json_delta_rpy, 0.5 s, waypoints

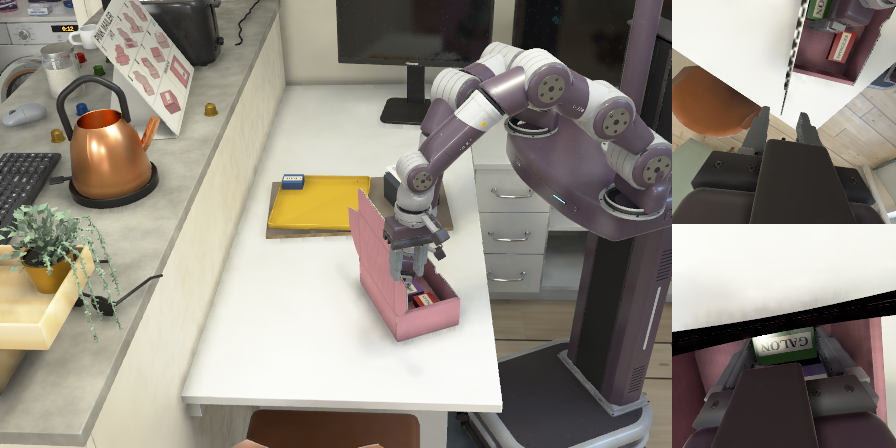R 507 -41 21, 37 -4 -93, -3 -100 3, 86. L 540 149 229, 9 -1 -100, -100 0 -9, 40. Base. Camera 1055 1250 1164, -27 -79 -56, -93 35 -5

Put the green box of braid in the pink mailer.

{"right": {"position": {"x": 1.1, "y": 0.0, "z": 35.9}, "rotation": {"roll": -0.1, "pitch": -0.1, "yaw": 0.0}, "grip": 0.92}, "left": {"position": {"x": 0.2, "y": -0.1, "z": 0.1}}}
